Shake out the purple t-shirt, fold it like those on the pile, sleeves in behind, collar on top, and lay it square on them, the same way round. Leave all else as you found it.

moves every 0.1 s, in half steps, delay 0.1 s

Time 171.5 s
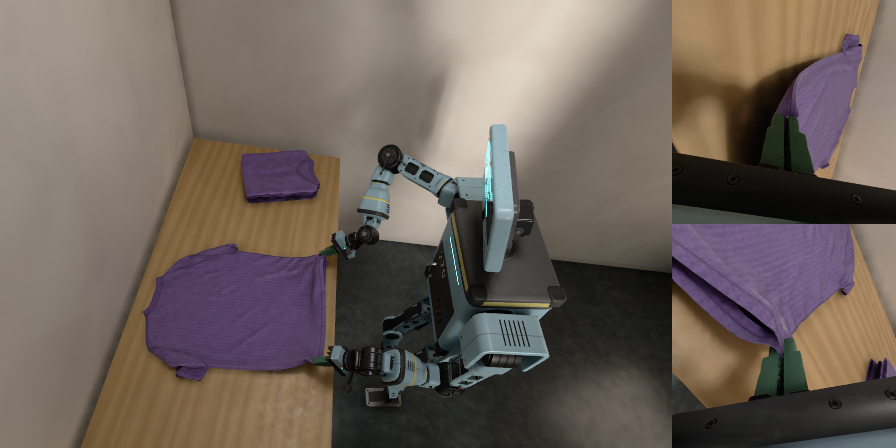C553 R539836459424564492437429532003e596754523 L535836352424564513440424524003e649824339

R561544498504496499500e527550508 L561544498503498498500
R557542499 L558540498502498499500
R544530498503496501500 L545530499502498499500
R532522498 L532522501502498499500
R514510500 L514510500
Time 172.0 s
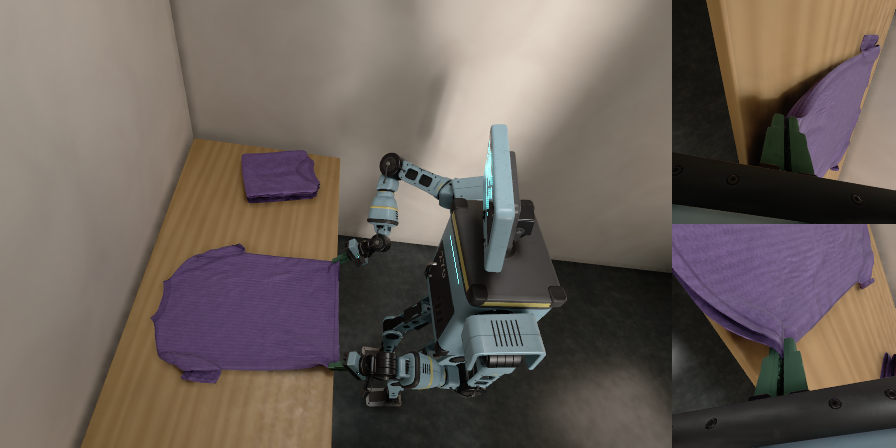C553 R553847459424564491436428528003e601765524 L550847351425565513438424521003e667822339

L504504499
R500500500
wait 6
R506506501503498501500 L504506499
R511514502506496501500 L512512500502498499500
R517520501506496501500e510520501 L518520498502498496500
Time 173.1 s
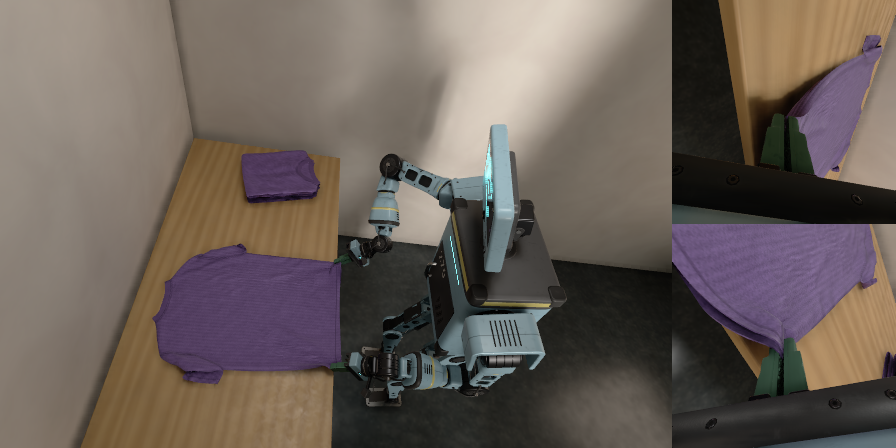C553 R555848459424565491436428527003e602766524 L551848351425565513438424521003e670821339

R520524501506494501500e519528504 L522526497503498493500
R524528503508492502500e516524502 L524528496503496491500
R522526505510492501500e508516497 L522526497503494491500
R518522502510494501500 L519522497502496492500
R513516501507494500500 L515516497503498493500
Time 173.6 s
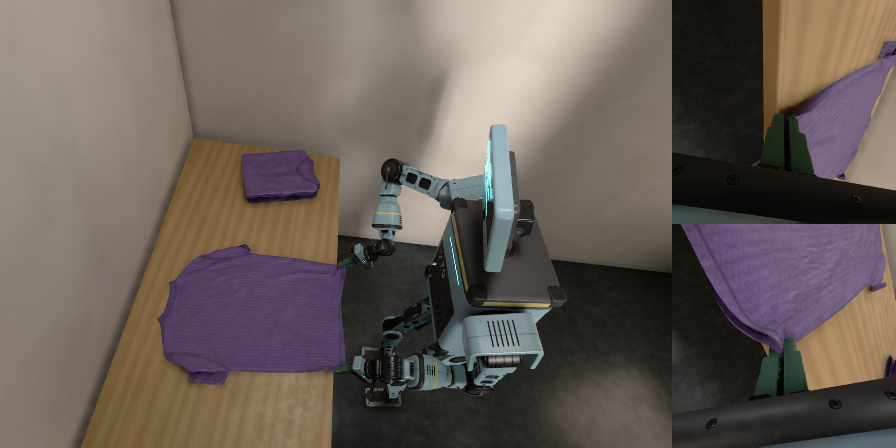C553 R560855459424564491435426518003e605771524 L557855351428569512433427517003e674820341

R507508500 L506508498502498496500
R503502501
L500500500
hold
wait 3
R500500500500500500540
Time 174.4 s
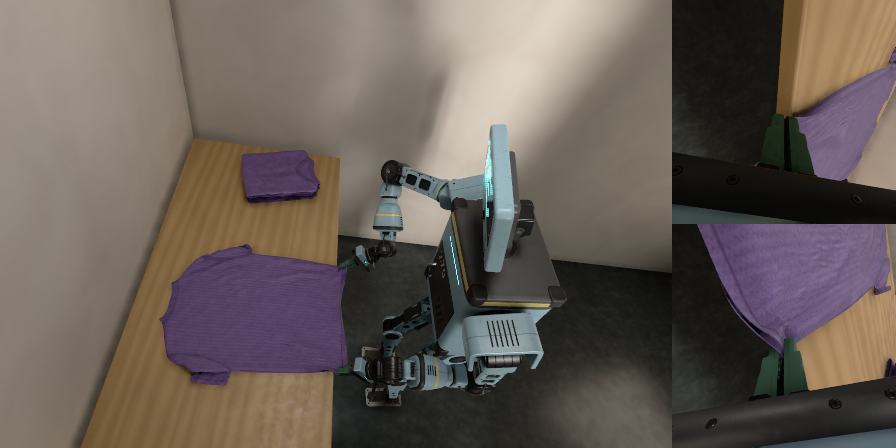C553 R562857460424565492435425514003e605773524 L559857350430571512431429515003e675820341

R500500500500500500540
R500500500500500500539
hold
hold
hold
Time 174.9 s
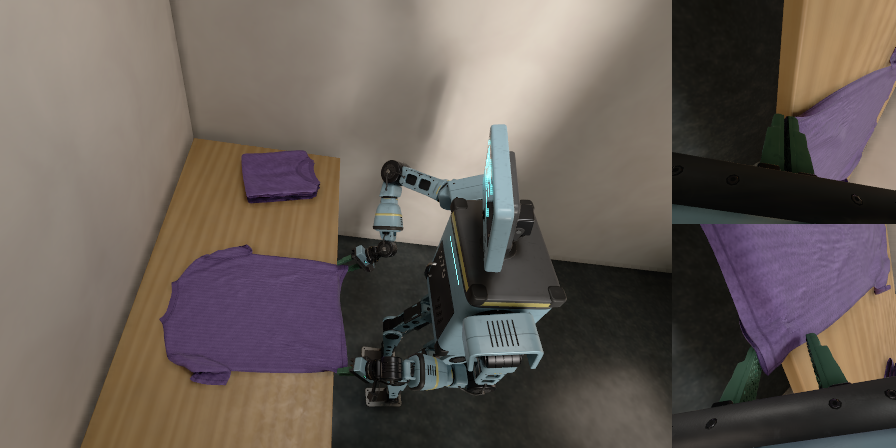C553 R562857460424565492435425514051e605773524 L559857350430571512431429515003e675820341

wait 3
R512494500 L502500499499500496500
R529488500 L502500499498498489500
R543476503 L500498500497496481500
R548464504500502500500 L500496500495494474500
R533460502493508497500 L503496501497494478500
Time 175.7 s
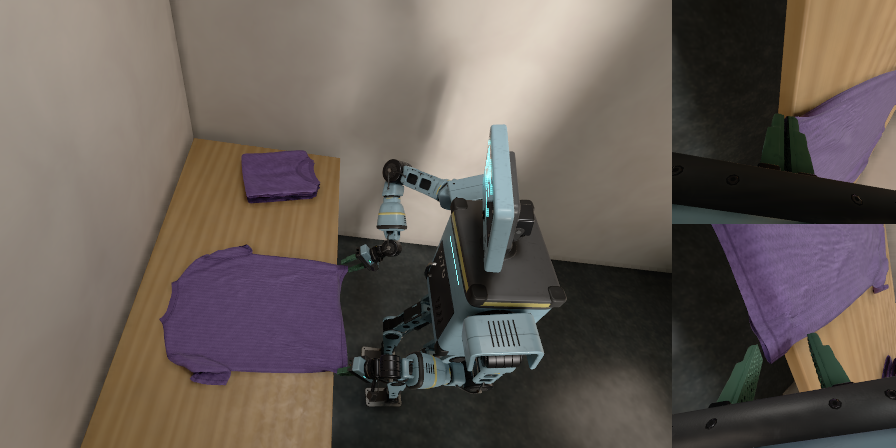C553 R568854460424565492435425514051e607772526 L559857350436576510426435515003e671821343

R509462503486516493500 L503498501499496484500e477504505
R493460504480522492500 L502498499498496487500
R488462503480522492500 L500498500498496489500e479504490
R486464504482522490500 L500500500498496489500
R482462502482522490500 L502498499500498488500e480506484
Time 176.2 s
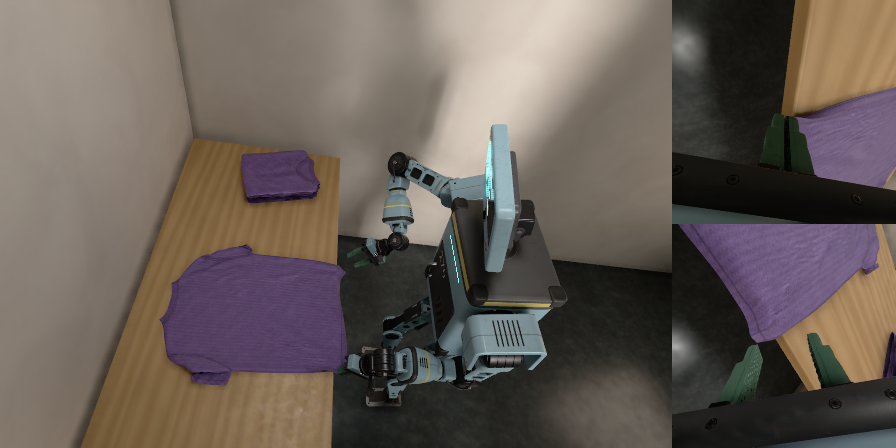C553 R571843461427568494434432533051e611767530 L559856350448585506416448513003e664822344

R481464503481522489500 L502498499500498488500
R479468502479522490500 L502500499500498488500
R478470503481524493500 L501498502498496489500
R478474503482524495500 L503498501499496491500
R479476502482524495500 L500498500500498493500
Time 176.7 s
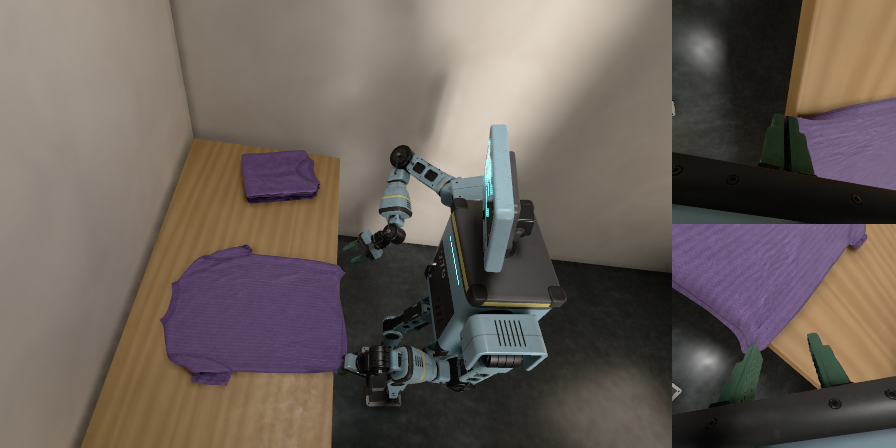C553 R565833461432574496439447559051e612762533 L559855350457590503410457511003e659823344

R477474501483526497500 L499500498499498496500
R474474500484526498500 L502500499499498496500
R474478500484526498500 L503498501499498496500
R474478500483526499500 L500498500499498496500
R471478500483526499500e486488493 L500500500499498496500
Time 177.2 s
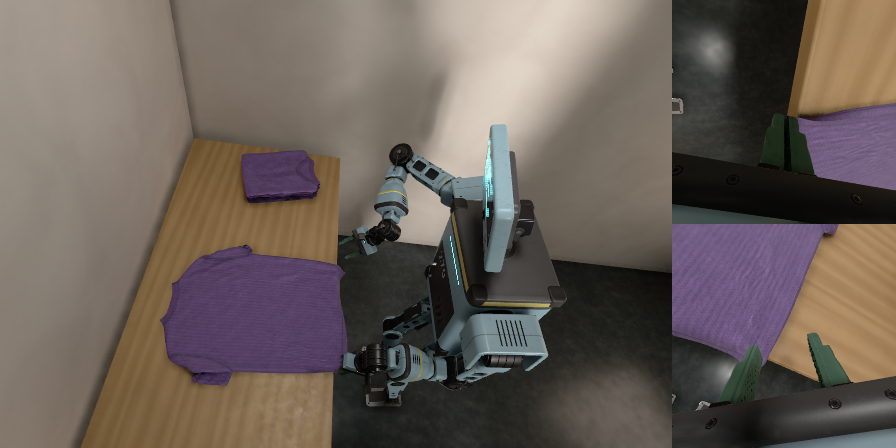C553 R559826462434575501455460580051e610760532 L560855350461592502408461509003e656823345

R469480501483526497500e483488492 L500500500500498493500
R468480499483526497500 L500498500
R468484499484526498500 L502500499499498496500
R466482499483524499500 L500498500499498496500
R466486499483524499500 L503500501499498496500
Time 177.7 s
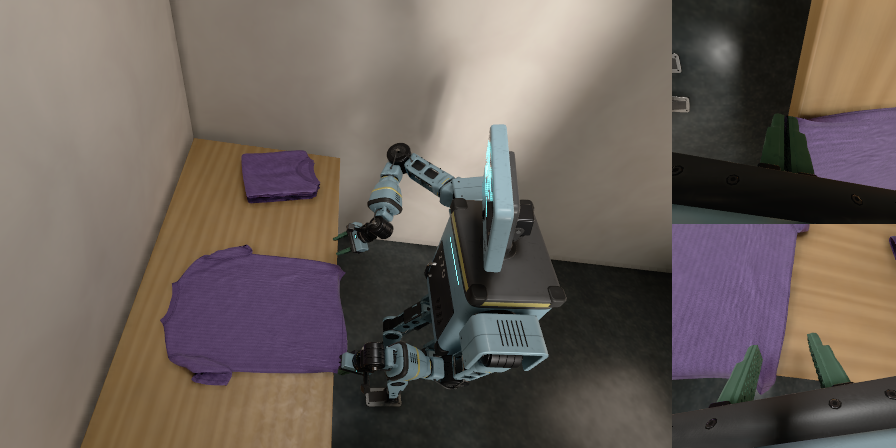C553 R550821462436577505477475594051e605758530 L560855350465594502407465508003e654823346

R465488497484526498500 L502500499499498496500
R470490498486522497500 L500500500499498496500e491502489
R477492498490516499500 L500500500499498496500e491502482
R487496499494508499500 Le497500488
hold
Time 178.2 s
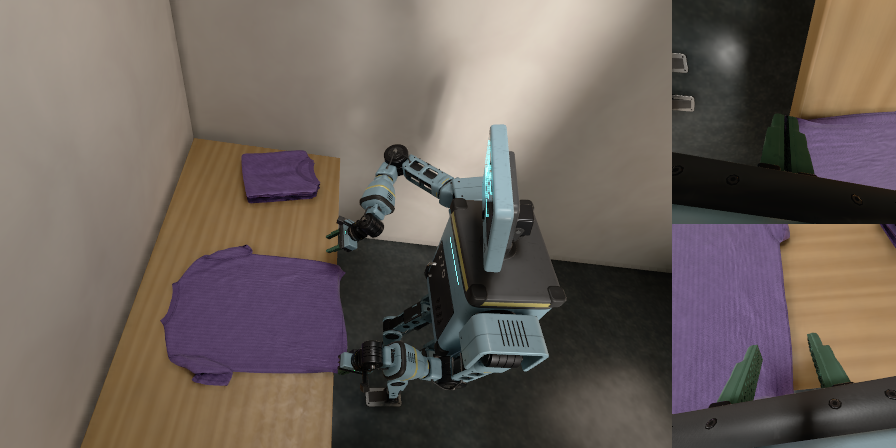C553 R542818461439579507497488599051e602758527 L560855350469595501405469506003e652824344

hold
hold
hold
L500498500
R498496501501500502500 L498496501
Re493508504 L497496499e496512501
